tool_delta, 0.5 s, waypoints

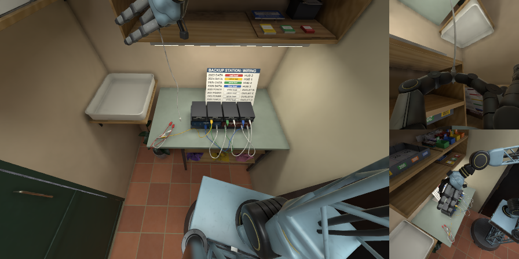R -141 210 597, -52 64 57, -77 -6 -64, 3, tips 0 -16 158, 30 126 155, 0 11 160, -30 121 161. Base. Camera 899, 0 83 55, 100 0 0

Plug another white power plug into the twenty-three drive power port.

R523480479508492498497t500517488i500500500m500471478r500502498 B500500500
